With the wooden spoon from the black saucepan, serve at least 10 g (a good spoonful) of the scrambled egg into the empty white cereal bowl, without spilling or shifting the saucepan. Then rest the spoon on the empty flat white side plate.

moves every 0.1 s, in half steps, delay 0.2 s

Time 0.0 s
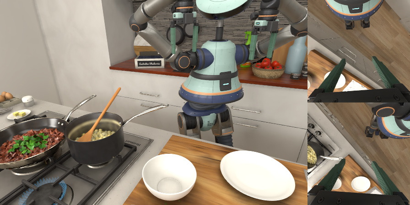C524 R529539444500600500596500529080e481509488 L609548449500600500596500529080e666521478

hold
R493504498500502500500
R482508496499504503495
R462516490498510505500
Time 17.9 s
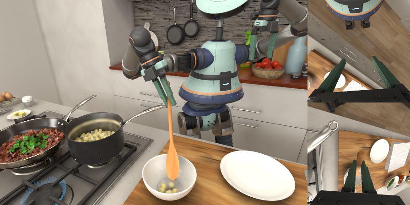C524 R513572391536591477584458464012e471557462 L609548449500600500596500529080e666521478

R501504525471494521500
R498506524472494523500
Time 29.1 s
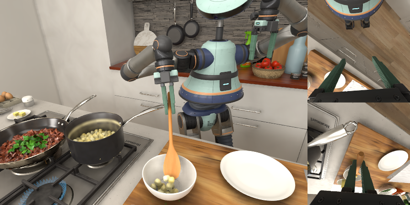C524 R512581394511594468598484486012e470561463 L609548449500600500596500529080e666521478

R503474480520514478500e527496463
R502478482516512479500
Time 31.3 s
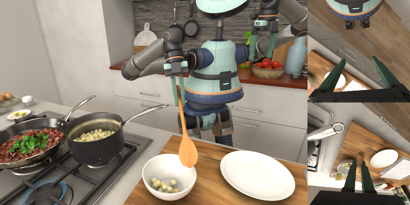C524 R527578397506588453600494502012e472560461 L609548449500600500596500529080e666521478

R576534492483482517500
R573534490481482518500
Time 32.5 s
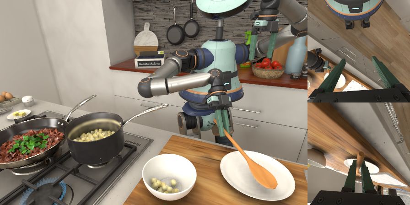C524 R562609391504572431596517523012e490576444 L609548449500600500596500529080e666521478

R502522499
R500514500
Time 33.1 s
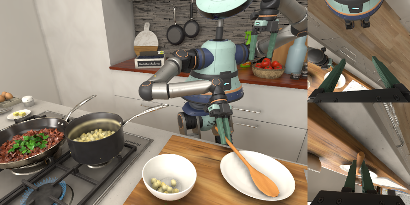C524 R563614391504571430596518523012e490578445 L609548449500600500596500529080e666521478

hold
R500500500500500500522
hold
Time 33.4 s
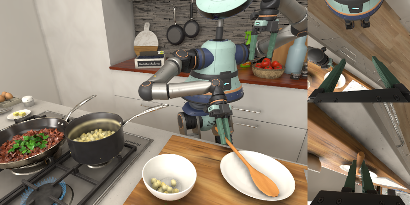C524 R563614391504571430596518523012e490578445 L609548449500600500596500529080e666521478

hold
R500500500
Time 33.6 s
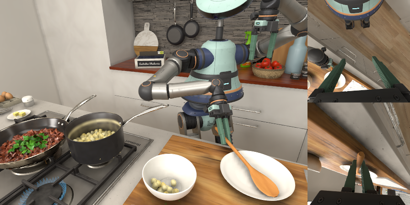C524 R563614391504571430596518523021e490578445 L609548449500600500596500529080e666521478

hold
hold
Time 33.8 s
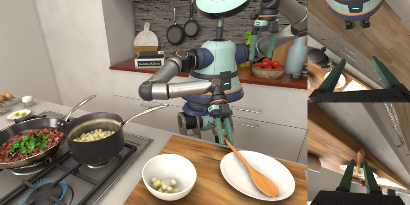C524 R563614391504571430596518523033e490578445 L609548449500600500596500529080e666521478

R500498500500500500510
R501492502
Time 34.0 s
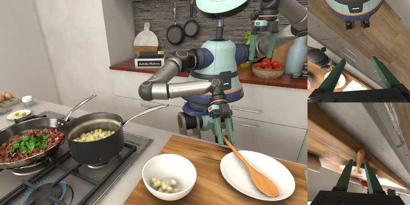C524 R563614391504571430596518523034e490578445 L609548449500600500596500529080e666521478

R500484506500500500513
R500470511
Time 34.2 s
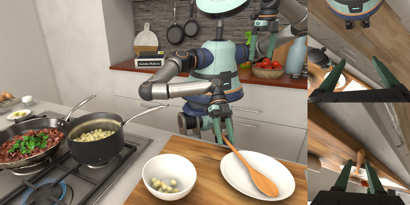C524 R563613391504571430596518523044e490578445 L609548449500600500596500529080e666521478

R499454515500500500516
R499440520
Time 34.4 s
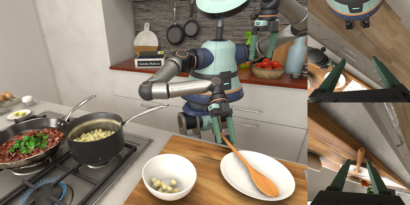C524 R563611392504571430596518523056e490577445 L609548449500600500596500529080e666521478

R498430524500500500508
R499428526
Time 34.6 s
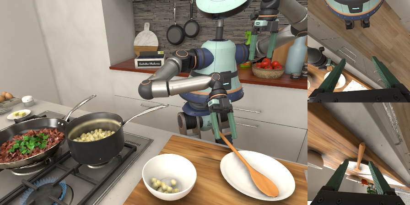C524 R563606394504571430596517524068e490575444 L609548449500600500596500529080e666521478

R500434523
R500448517
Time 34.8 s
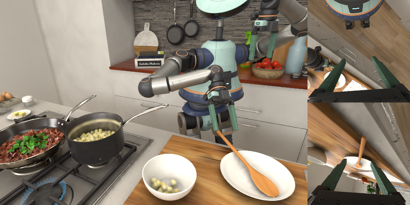C524 R563596397504571429596517523073e491572443 L609548449500600500596500529080e666521478

R500468511
R499484504
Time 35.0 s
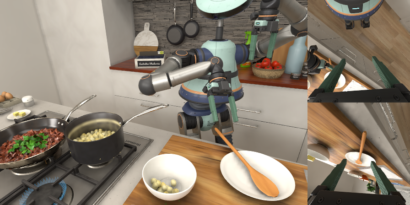C524 R563590399504571429596518523073e492569442 L609548449500600500596500529080e666521478

hold
hold
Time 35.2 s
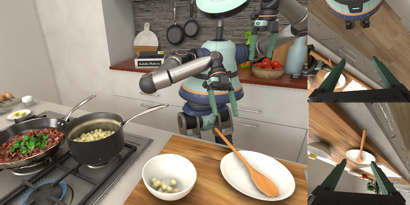C524 R563588400504571429596518523073e492568441 L609548449500600500596500529080e666521478

hold
hold
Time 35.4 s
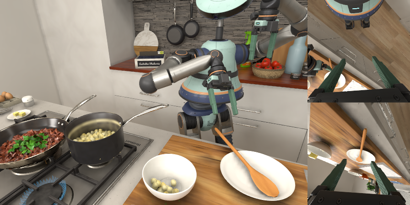C524 R562587400504571430596518523073e492568441 L609548449500600500596500529080e666521478

hold
hold
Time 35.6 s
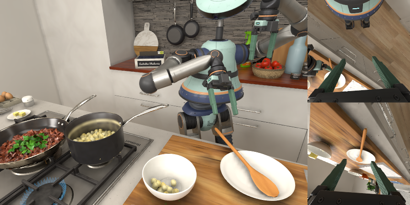C524 R562587400504571429596518523073e492568441 L609548449500600500596500529080e666521478

hold
hold
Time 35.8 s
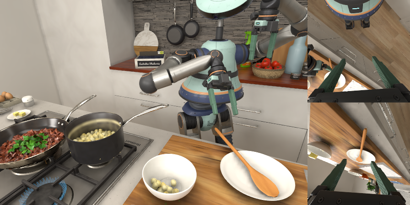C524 R562587400504571429596518523073e492568441 L609548449500600500596500529080e666521478

hold
hold
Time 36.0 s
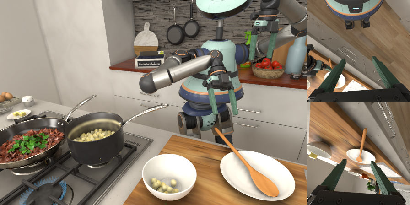C524 R562587400504571429596518523073e492568441 L609548449500600500596500529080e666521478

done
